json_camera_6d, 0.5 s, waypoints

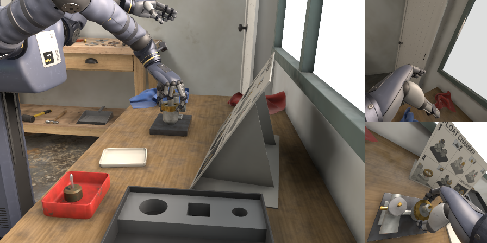R -38 -53 1073, -1 94 33, 85 18 -49, 53, tips 15 12 124, 24 80 126, 6 80 125, -10 43 56, -22 42 51. L -58 -405 1299, 82 56 -8, -41 50 -76, 96, tips 15 12 123, 21 -106 124, 4 -106 125, -13 -107 122, -28 -104 102. Base. Camera 396, 1 -94 -33
{"right": {"position": [-0.038, -0.053, 1.073], "rotation": [0.526, -0.280, 0.803, 0.851, 0.185, -0.492], "gripper": 0.053, "thumb": [0.015, 0.012, 0.124], "index": [0.024, 0.080, 0.126], "middle": [0.006, 0.080, 0.125], "ring": [-0.010, 0.043, 0.056], "little": [-0.022, 0.042, 0.051]}, "left": {"position": [-0.058, -0.405, 1.299], "rotation": [0.388, -0.657, -0.646, -0.412, 0.503, -0.759], "gripper": 0.096, "thumb": [0.015, 0.012, 0.123], "index": [0.021, -0.106, 0.124], "middle": [0.004, -0.106, 0.125], "ring": [-0.013, -0.107, 0.122], "little": [-0.028, -0.104, 0.102]}, "base": [0.000, 0.000, 0.000]}

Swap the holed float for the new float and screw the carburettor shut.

{"right": {"position": [-0.038, -0.052, 1.073], "rotation": [0.997, 0.044, -0.070, -0.081, 0.330, -0.941], "gripper": 0.038, "thumb": [0.016, 0.024, 0.123], "index": [0.023, 0.077, 0.125], "middle": [0.006, 0.075, 0.124], "ring": [-0.010, 0.043, 0.056], "little": [-0.022, 0.042, 0.051]}, "left": {"position": [-0.058, -0.404, 1.299], "rotation": [0.388, -0.657, -0.646, -0.413, 0.503, -0.759], "gripper": 0.096, "thumb": [0.015, 0.012, 0.123], "index": [0.021, -0.106, 0.124], "middle": [0.004, -0.106, 0.125], "ring": [-0.013, -0.107, 0.122], "little": [-0.028, -0.104, 0.102]}, "base": [0.000, 0.000, 0.000]}
